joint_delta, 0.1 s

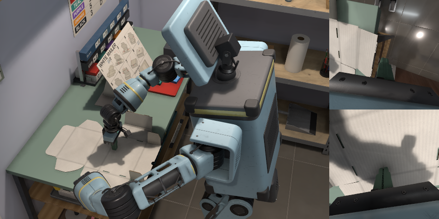R joints 93 -4 -115 54 -84 64 -125, 516 18 15, -1 0 -100, -6 100 0, 0. L joints 100 59 -120 96 -81 47 -147, 438 332 29, 2 -27 -96, -5 96 -27, 0. Torso joints 490. Base. Camera -147 1141 1447, 25 -69 -68, -94 -35 1

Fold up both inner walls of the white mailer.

R495497500492500499496505 L486489505486511492485501 B500500500
